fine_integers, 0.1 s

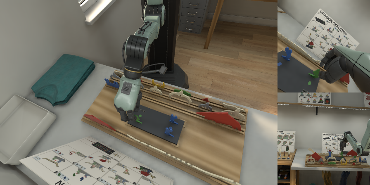R 706 -93 126, 6 -4 -100, 93 -35 7, 15, tips 19 39 148, 31 73 150, 8 73 149, -13 48 79. Base. Camera 936 26 656, -52 -17 -84, -10 99 -14
70573,-9251,12613,25279,17483,459,1546,1948,3882,14818,3101,7333,14977,837,7344,14949,-1338,4849,7874,0,0,0

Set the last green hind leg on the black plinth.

67589,-10579,14838,25301,17490,417,1595,1942,3893,14818,3098,7338,14975,834,7313,14947,-1336,4837,7928,21,0,0
